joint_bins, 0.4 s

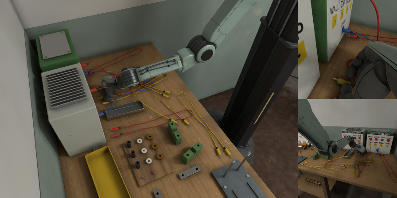R joints -12 28 58 -41 -67 110, 768 25 4, 43 9 -90, 20 -98 0, 6, tips 22 39 128, 24 74 130, 8 53 89, -13 48 80. Torso joints 730. Base. Camera 647 813 827, -10 -66 -74, -99 15 -1

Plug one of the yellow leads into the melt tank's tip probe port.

129 129 123 127 132 130 14 128 128 128 128 128 128 128 128 128 128 128 128 128 128 128 128
